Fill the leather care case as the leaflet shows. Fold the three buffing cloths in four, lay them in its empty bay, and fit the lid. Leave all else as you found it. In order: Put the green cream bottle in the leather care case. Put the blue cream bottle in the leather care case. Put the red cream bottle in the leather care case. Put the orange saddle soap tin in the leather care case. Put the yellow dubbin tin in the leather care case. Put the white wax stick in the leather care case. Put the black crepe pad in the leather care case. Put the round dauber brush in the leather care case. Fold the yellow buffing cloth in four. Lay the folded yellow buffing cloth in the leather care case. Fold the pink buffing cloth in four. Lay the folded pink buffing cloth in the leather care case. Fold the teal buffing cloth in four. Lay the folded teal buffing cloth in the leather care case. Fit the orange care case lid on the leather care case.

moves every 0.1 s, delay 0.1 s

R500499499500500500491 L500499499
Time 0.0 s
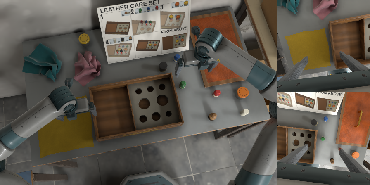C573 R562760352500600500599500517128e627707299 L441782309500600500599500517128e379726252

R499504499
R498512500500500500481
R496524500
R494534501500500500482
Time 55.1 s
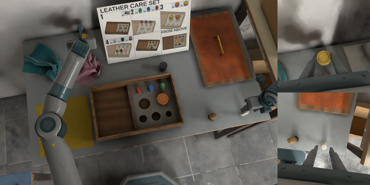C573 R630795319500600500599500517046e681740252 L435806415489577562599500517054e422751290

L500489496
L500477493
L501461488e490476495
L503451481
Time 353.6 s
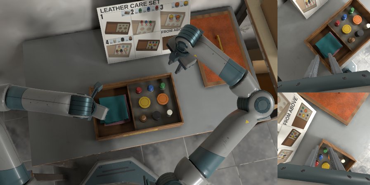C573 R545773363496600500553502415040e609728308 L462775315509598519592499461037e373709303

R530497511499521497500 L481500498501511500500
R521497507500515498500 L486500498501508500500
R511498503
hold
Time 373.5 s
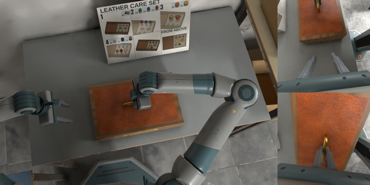C573 R500792325480598496519499402012e598730318 L429785312533594507521500402060e330739276

R500490499
R500490499
R500492499
hold
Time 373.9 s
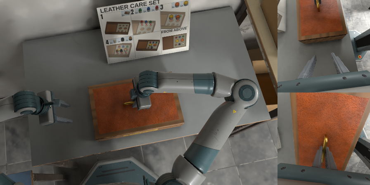C573 R500790325480598496519500402012e598729318 L429785312533594507521500402060e330739276

R500499499
R500502499
R500504499
R501503499
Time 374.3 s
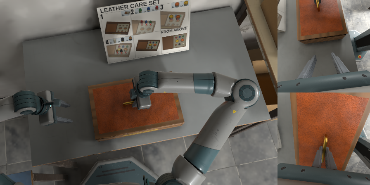C573 R500790325480598496519499402012e598729318 L429785312533594507521500402060e330739276

R501503499
R500503499
R500503499
R500502499
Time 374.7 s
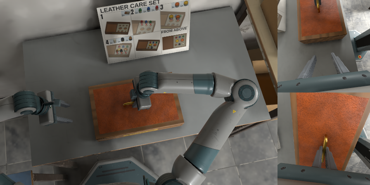C573 R500792325480598496519500402012e598730318 L429785312533594507521500402060e330739276

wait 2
R500503499
R500505499
R500508499
R500510499
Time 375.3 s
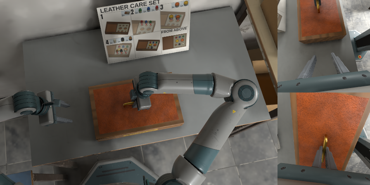C573 R500793325480598496519500402012e598731318 L429785312533594507521500402060e330739276

R500513499
R500514498
R500515498
hold
